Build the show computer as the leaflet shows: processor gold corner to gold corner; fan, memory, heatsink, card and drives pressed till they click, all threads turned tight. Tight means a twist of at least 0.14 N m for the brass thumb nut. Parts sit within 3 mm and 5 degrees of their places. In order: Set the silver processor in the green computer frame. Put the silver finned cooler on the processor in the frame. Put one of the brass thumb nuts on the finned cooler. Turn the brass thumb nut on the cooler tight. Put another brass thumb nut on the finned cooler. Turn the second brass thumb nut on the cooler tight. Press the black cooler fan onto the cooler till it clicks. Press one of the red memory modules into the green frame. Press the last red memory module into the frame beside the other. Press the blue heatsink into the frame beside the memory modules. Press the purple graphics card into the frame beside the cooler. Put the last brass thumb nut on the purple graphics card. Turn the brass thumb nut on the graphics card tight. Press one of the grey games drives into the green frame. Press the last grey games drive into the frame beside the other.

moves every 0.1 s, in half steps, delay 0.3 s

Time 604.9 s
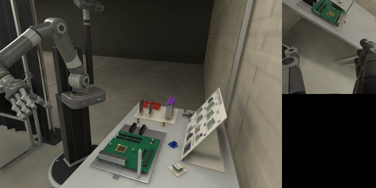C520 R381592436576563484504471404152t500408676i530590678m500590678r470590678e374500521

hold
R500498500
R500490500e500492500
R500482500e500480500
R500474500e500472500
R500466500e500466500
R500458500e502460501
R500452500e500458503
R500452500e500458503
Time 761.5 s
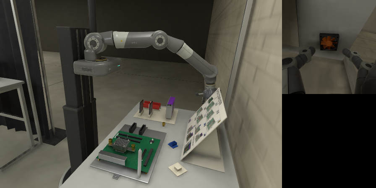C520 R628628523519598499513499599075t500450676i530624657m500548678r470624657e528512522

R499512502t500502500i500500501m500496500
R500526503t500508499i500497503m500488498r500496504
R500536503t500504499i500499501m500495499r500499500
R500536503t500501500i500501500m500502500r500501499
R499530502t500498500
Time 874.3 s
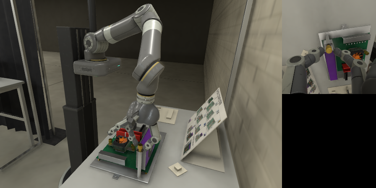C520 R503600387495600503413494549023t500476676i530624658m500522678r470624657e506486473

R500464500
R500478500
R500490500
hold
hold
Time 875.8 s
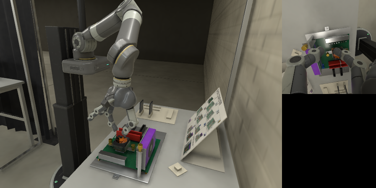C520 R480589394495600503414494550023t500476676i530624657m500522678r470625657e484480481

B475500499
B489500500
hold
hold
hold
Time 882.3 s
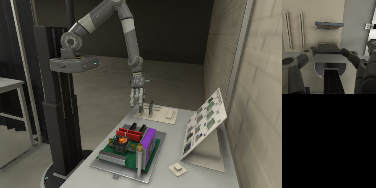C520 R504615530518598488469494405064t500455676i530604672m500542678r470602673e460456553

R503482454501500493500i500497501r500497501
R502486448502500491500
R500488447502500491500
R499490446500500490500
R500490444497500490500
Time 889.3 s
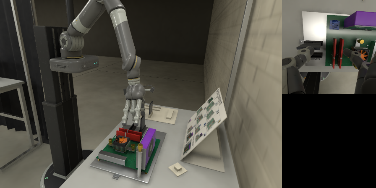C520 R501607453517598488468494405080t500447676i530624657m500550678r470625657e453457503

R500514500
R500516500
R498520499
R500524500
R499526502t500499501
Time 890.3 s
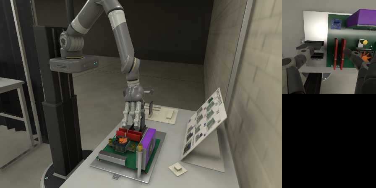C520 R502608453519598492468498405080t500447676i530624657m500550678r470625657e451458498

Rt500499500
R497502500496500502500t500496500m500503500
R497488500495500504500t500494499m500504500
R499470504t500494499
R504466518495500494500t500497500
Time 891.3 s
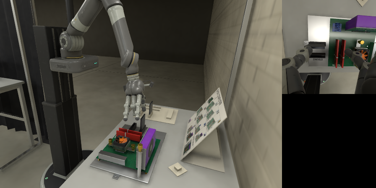C520 R503601459525596484468493405088t500442676i530624657m500554678r470625657e449452505

R533504627502496481500
R535510631507496488500
R534512630508496496500
R530514624
R528516610500500503500
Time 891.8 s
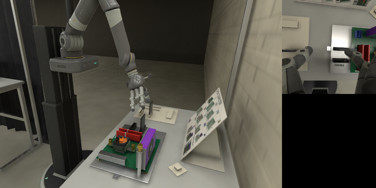C520 R511601490544588481469495405087t500443676i530624657m500554678r470625657e443448502

R523518591498500503500
R517518566496500502500
R509518540496500502500
R506514522497500500500
hold
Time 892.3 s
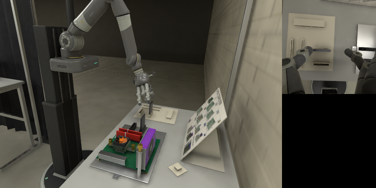C520 R519606520543589483470496405087t500443676i530624657m500554678r470625657e455451520

hold
hold
hold
R500502500t500501500m500499500
R500512500t500502500m500497500
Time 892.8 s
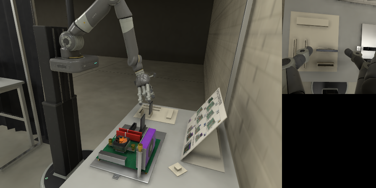C520 R520608524543588481470494405087t500443676i530624657m500554678r470625657e459454527

R502524501t500506500i500498501m500490500r500498502
R500534503t500502500i500500499m500497500r500499500
R502538501t500508500i500499501m500490500r500498502
R500532500t500501500i500502498m500503500r500502498
R500520500r500505496
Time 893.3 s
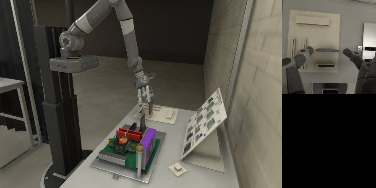C520 R520612525543588481470494405079t500446676i530623659m500548678r470624658e461456526

R500510500r500504497
hold
Ri500503497
Ri500503497
Rt500504500i500506495m500496500
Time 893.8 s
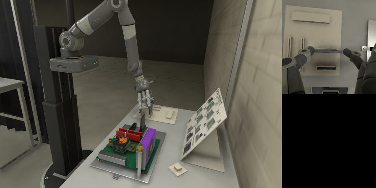C520 R520618525543588481470494405079t500448676i530620661m500550678r470625657e465462523

Rt500512500m500488500
Rt500512500m500488500
Rt500502500i500502498m500497500r500500499
Rt500505499i500498501m500490498r500498501
Rt500510498i500494505m500482496r500495504
Rt500514498i500492506m500479496r500494505
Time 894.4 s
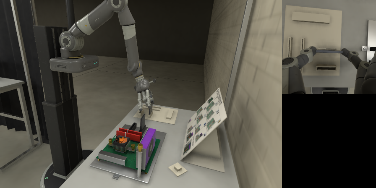C520 R520618525543588481470494405066t500455676i530624657m500544678r470624658e465462523

Rt500516497i500492506m500478496r500494504
Ri500492506r500495503
Ri500492505r500497502
Ri500492505r500501500
R500496500i500492505r500502498
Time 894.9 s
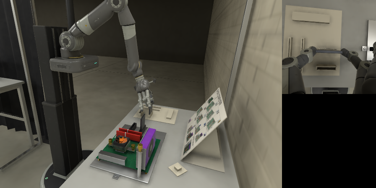C520 R520618525543588481470494405064t500455676i530615664m500542677r470611668e465462523

R500478500i500492505r500502499
R497462500i500492505r500498501
R495454496i500491504r500495503
R493454487501500498500i500494503r500497502
R481462465504498495500i500495502r500497502
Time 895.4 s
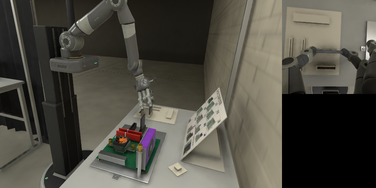C520 R520615525543588481470494405064t500455676i530603672m500543678r470608670e464461524

R466472439504498495500
R455480415504500495500r500499500
R446484400501500496500
R442486392498500499500
R440490391496502505500r500497501
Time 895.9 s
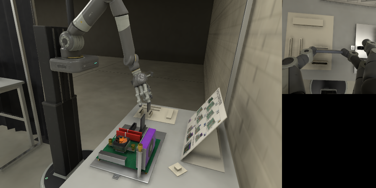C520 R515605515546587483470497405064t500455676i530595676m500543678r470603673e454451518

R444496396496504505500
R448500404496502505500r500495502
R455504417r500495502
R465508435502502501500
R476512456
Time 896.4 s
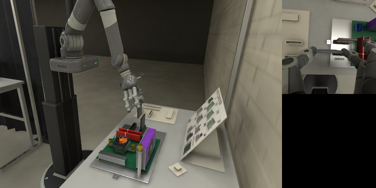C520 R499602486544588480469495405064t500455676i530594676m500543678r470600674e439447498

R485514473
R493510489
hold
hold
R502510501
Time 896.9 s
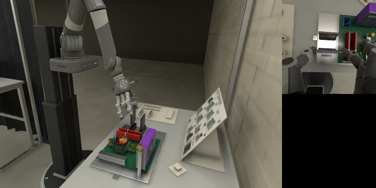C520 R491605473543588481468495405064t500455676i530594676m500543678r470596676e431450487

R503520502499500502500
R503526502
R502526501
R497528500
R497526500
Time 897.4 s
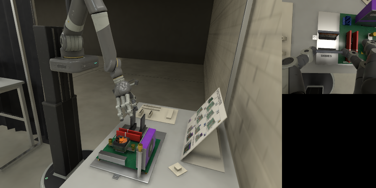C520 R492608473543588480469494405064t500455676i530594676m500543678r470596676e433452485

R500522500
R500516500
R500508500
hold
hold
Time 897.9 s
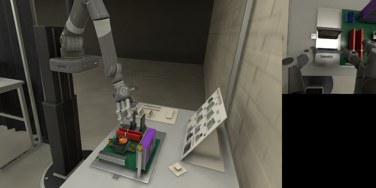C520 R491615473542588480468494405064t500455676i530594676m500543678r470596676e437458481

hold
R500500500t500507499m500489498
R500498500t500499500m500499500
R502498501t500498500m500501500
R502498501t500497500m500502500
R500498500t500497500m500503500
Rt500494500i500509496m500506500r500508496
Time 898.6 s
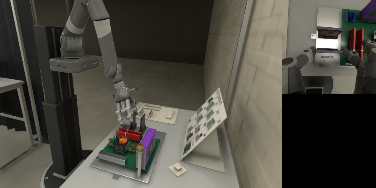C520 R491615473543588480468494405067t500454676i530594676m500544678r470596676e437459481

Ri500517491r500516491
Ri500517490r500517490
R500496500t500498500i500516489r500516489
R500484500i500514490r500512491
R500468500i500510492r500509493
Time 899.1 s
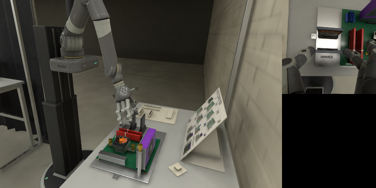C520 R491615473543588480468494405078t500449676i530606671m500550678r470606670e437458481

R498458496i500507495r500506495
R494456488r500504497
R488470466r500503498
R484486449
R483496444
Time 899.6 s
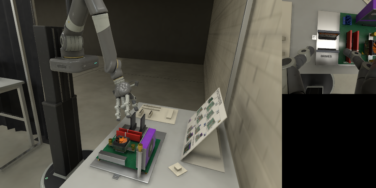C520 R491608473543588480468494405080t500447676i530623658m500550678r470622659e434453485

R484500452
R489504471
R495506486
hold
hold
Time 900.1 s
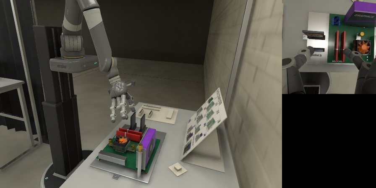C520 R487605460543588480468494405080t500447676i530624657m500550678r470625657e425451481

hold
R500500500
R500504500
R498508499
R498510499
R500510500
R500508500
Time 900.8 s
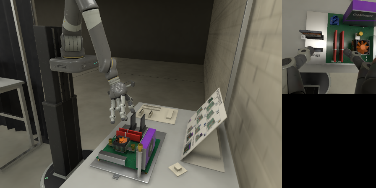C520 R487606459543588480468494405080t500447676i530624657m500550678r470625657e424452479

R500510500
R500514500
R500516500t500499501
R500520500
R500524500
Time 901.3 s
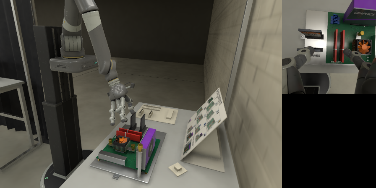C520 R487608459543588481469494405079t500448675i530624657m500550678r470625657e424454477

R500526500
R501500498498500503500
R500500500496502502500t500498502
R503502502t500499501
hold
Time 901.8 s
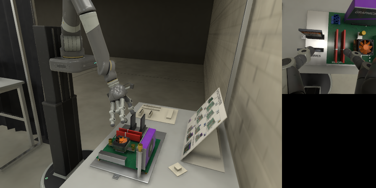C520 R486608459544588483469497405079t500448675i530624657m500550678r470625657e422455474

Rt500499500
hold
R500496500496500502500t500491499m500507500
R499480502t500480499m500516500
R500456500t500473499m500523500
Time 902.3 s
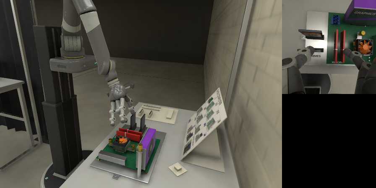C520 R487608459544588482468496405079t500448676i530624657m500550678r470624657e423454475

R495436496t500473499m500526500
R489426491500500497500t500478501m500525500
R482426484502500494500t500486501e430456525
R477430477505498491500t500494501e419464513
R476440476503498490500t500495499e416476504
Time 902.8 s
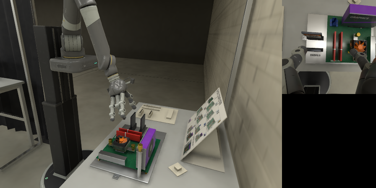C520 R486599459543588480468494405127t500423676i530624657m500574678r470624657e420447482

R479452478502500491500t500497499e420488499
R485466483503500492500e434496494
R490476490e449500491
R495488494e472502491
R498498499501500498500e489502494
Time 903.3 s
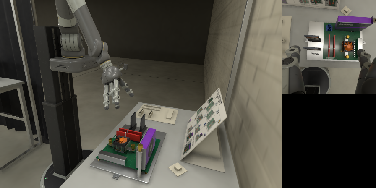C520 R481581454550585481468498405152t500408676i530624657m500590678r470624657e400438487

Re498502496
hold
hold
hold
hold
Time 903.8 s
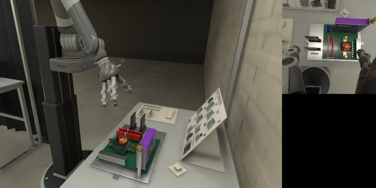C520 R479578452551584483468500405152t500407676i530624657m500590678r470624657e393438486

hold
hold
hold
hold
hold
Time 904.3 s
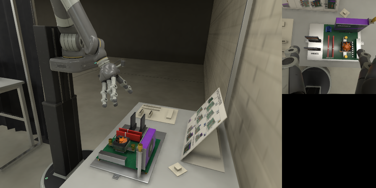C520 R479578452552584483468500405152t500407676i530624657m500590678r470624657e393438486

hold
hold
hold
hold
hold
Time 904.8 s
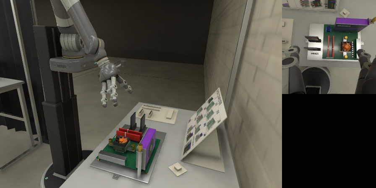C520 R479578452552584483468500405152t500407676i530624657m500590678r470624657e393438486

done
